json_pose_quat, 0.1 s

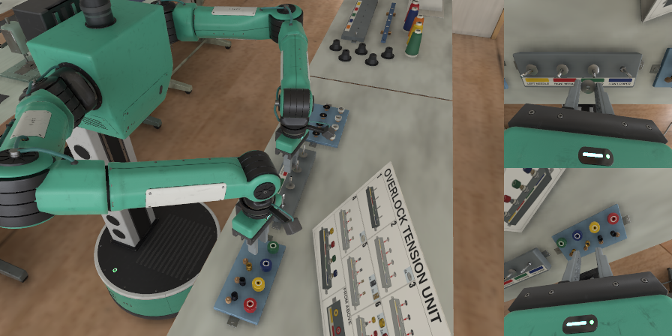R 625 -320 160, 0 -1 -100, -24 -97 1, 27. L 603 -13 113, -1 0 -100, -16 -99 0, 26. Base. Camera 799 -753 848, -28 66 -70, 93 37 -2
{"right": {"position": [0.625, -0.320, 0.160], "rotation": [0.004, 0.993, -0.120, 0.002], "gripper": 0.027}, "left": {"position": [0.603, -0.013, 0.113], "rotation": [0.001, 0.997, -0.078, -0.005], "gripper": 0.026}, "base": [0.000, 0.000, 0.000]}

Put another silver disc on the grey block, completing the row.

{"left": {"position": [0.609, -0.065, 0.113], "rotation": [0.003, 0.997, -0.078, -0.002], "gripper": 0.020}}
